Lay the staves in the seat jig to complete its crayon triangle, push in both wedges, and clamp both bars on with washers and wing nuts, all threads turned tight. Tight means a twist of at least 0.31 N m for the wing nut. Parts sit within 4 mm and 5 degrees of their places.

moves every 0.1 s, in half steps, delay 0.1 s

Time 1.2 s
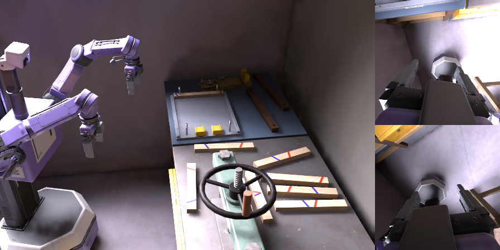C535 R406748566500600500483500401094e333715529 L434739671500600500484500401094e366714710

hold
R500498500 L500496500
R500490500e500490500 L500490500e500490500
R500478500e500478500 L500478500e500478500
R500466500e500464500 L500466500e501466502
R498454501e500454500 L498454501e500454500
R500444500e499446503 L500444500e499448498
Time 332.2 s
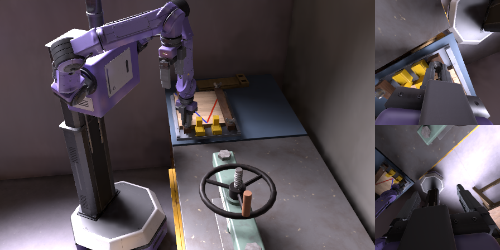C535 R487666554500600500461500408094e408633536 L496781654499600499416500554018e487643665

L500500500500476500500
hold
hold
hold
L500500500500494500525
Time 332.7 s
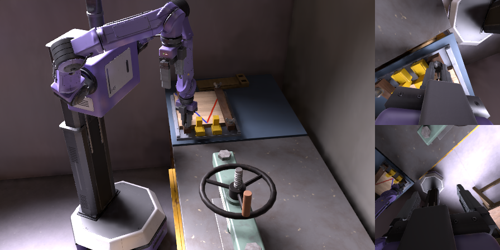C535 R487666554500600500461500408094e408633536 L496781654499600499413500550018e487643665

L500500500500494500500
L500500500
hold
hold
hold
L500496500
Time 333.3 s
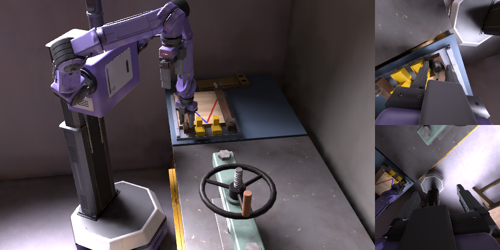C535 R487666554500600500461500408094e408633536 L496781654500600499412500548043e487643665

L500490500
L501476502500496500500
L503464507500488500500
L507454519500468500500
L514452531500448500500
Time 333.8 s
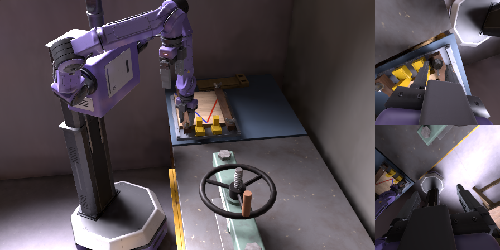C535 R487666554500600500461500408094e408633536 L496776655500600499409500542043e485639668

L519460546500422500500
L526472557500404500503
L527484565500390500500
L527490567500384500500
L526494569500382500500
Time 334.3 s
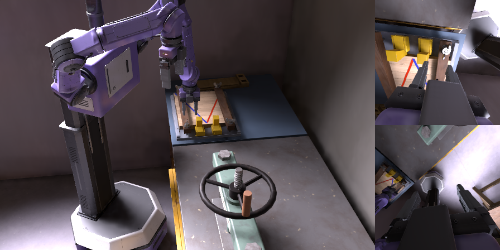C535 R487666554500600500461500408094e408633536 L501771666500600499402500479046e483634677

L524496570500382500500
L520496571501382502500
L519496572501382502500
L517496573503382501500
L512496572502382499500
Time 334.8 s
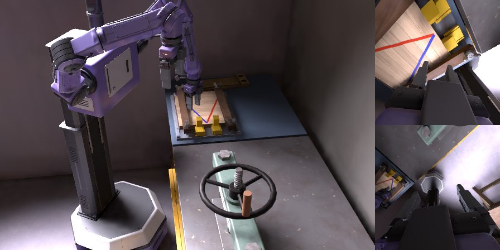C535 R487666554500600500461500408094e408633536 L505770680500600499450499414046e484633684

L510496573502382499500
L507496574500382500500
L502496574500382500500
L498496575500384500500
L496496574502384499500
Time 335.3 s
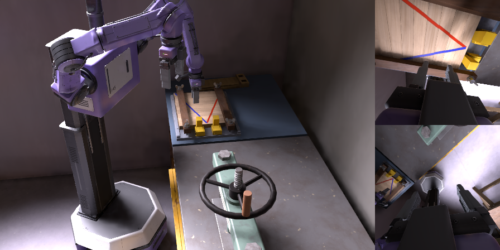C535 R487666554500600500461500408094e408633536 L506769695501600500530499404046e484633690

L493496573503384501500
L489496573501382502500
L487496573500382500500
L483496573500382500500
L481496574500382500500
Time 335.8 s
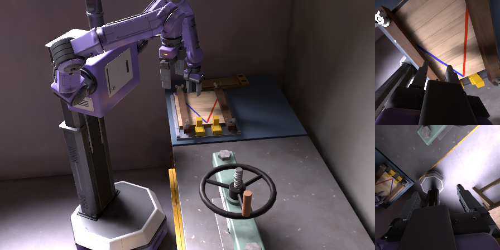C535 R487666554500600500461500408094e408633536 L504768710500600500590500457046e484633695

L477496570500382500500e506504504
L475496569502382499500e508506504
L472496568503382501500e510508503
L470496567501382502500e509508507
L465496567500382500500e508510510
